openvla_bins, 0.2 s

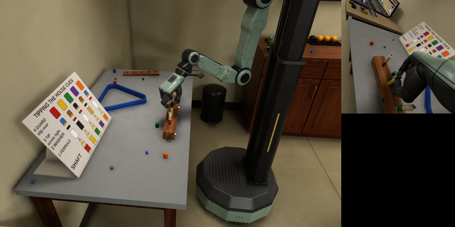R 0 -35 1255, -4 85 53, -81 29 -51, 1, tips 22 41 129, 25 68 131, 8 54 76, -13 51 68. Base. Camera 767, 1 -83 -55

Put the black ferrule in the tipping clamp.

128 128 128 128 128 128 8 128 126 128 128 130 128 128 128 128 128 128 128 128 128 128
